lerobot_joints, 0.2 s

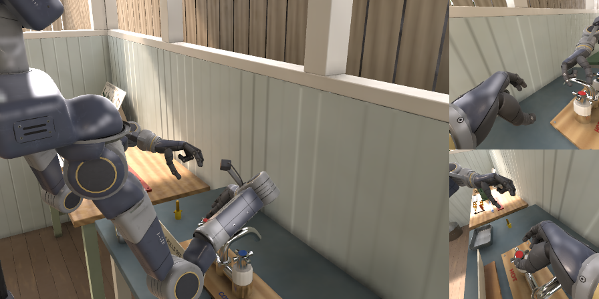R joints 25 28 -27 82 65 -87 -8, 481 -62 169, -39 59 -71, 83 55 0, 28, tips 15 17 124, 15 76 125, 6 43 74, -10 40 66, -21 39 60. L joints 30 28 -17 82 74 -77 -39, 550 135 213, 10 -64 -76, -73 48 -49, 65, tips 15 -7 124, 24 -87 125, 6 -87 125, -10 -40 66, -21 -39 59. Torso joints 710. Base. Camera -198 -841 740, 64 69 -35, 73 -68 0
{"right_j1.pos": 25.4, "right_j2.pos": 28.3, "right_j3.pos": -26.8, "right_j4.pos": 82.2, "right_j5.pos": 65.4, "right_j6.pos": -87.4, "right_j7.pos": -7.9, "right_grip.pos": 29, "right_thumb_x.pos": 14.9, "right_thumb_y.pos": 17.3, "right_thumb_z.pos": 124.4, "right_index_x.pos": 15.4, "right_index_y.pos": 76.4, "right_index_z.pos": 125.4, "right_middle_x.pos": 5.9, "right_middle_y.pos": 43.4, "right_middle_z.pos": 74.4, "right_ring_x.pos": -9.8, "right_ring_y.pos": 40.0, "right_ring_z.pos": 66.1, "right_little_x.pos": -21.4, "right_little_y.pos": 39.1, "right_little_z.pos": 59.8, "left_j1.pos": 29.7, "left_j2.pos": 27.6, "left_j3.pos": -16.9, "left_j4.pos": 82.2, "left_j5.pos": 73.7, "left_j6.pos": -77.3, "left_j7.pos": -39.3, "left_grip.pos": 68, "left_thumb_x.pos": 15.0, "left_thumb_y.pos": -6.8, "left_thumb_z.pos": 124.3, "left_index_x.pos": 23.5, "left_index_y.pos": -86.8, "left_index_z.pos": 125.4, "left_middle_x.pos": 5.8, "left_middle_y.pos": -87.1, "left_middle_z.pos": 125.3, "left_ring_x.pos": -9.8, "left_ring_y.pos": -40.1, "left_ring_z.pos": 65.8, "left_little_x.pos": -20.9, "left_little_y.pos": -39.3, "left_little_z.pos": 59.5, "t1.pos": 710.3, "forward.pos": 0.0, "left.pos": 0.0, "turn_left.pos": 0.0}

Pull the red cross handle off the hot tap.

{"right_j1.pos": 24.8, "right_j2.pos": 25.9, "right_j3.pos": -27.2, "right_j4.pos": 81.8, "right_j5.pos": 64.4, "right_j6.pos": -85.4, "right_j7.pos": -9.6, "right_grip.pos": 29, "right_thumb_x.pos": 15.2, "right_thumb_y.pos": 17.1, "right_thumb_z.pos": 124.9, "right_index_x.pos": 15.3, "right_index_y.pos": 76.5, "right_index_z.pos": 125.5, "right_middle_x.pos": 6.4, "right_middle_y.pos": 43.4, "right_middle_z.pos": 74.5, "right_ring_x.pos": -10.6, "right_ring_y.pos": 40.0, "right_ring_z.pos": 66.1, "right_little_x.pos": -20.9, "right_little_y.pos": 39.1, "right_little_z.pos": 60.0, "left_j1.pos": 29.6, "left_j2.pos": 27.6, "left_j3.pos": -16.9, "left_j4.pos": 82.1, "left_j5.pos": 73.7, "left_j6.pos": -77.2, "left_j7.pos": -39.3, "left_grip.pos": 68, "left_thumb_x.pos": 15.2, "left_thumb_y.pos": -6.5, "left_thumb_z.pos": 124.3, "left_index_x.pos": 23.6, "left_index_y.pos": -87.0, "left_index_z.pos": 125.4, "left_middle_x.pos": 5.8, "left_middle_y.pos": -86.6, "left_middle_z.pos": 125.3, "left_ring_x.pos": -9.9, "left_ring_y.pos": -40.2, "left_ring_z.pos": 65.9, "left_little_x.pos": -21.4, "left_little_y.pos": -39.3, "left_little_z.pos": 59.7, "t1.pos": 710.3, "forward.pos": -0.2, "left.pos": 0.2, "turn_left.pos": 0.0}
